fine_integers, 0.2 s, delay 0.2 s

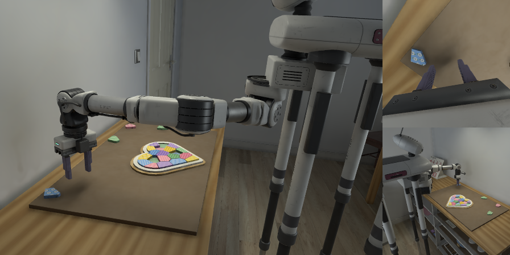R 786 241 893, -2 0 -100, -48 -88 0, 55. Base. Camera 344 952 1332, 13 -93 -33, -98 -16 7
78634,24058,89338,-30442,7723,247,5479,0,0,0

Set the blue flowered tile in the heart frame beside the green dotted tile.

83249,29877,87216,-30407,7856,247,5479,-10,-3,0
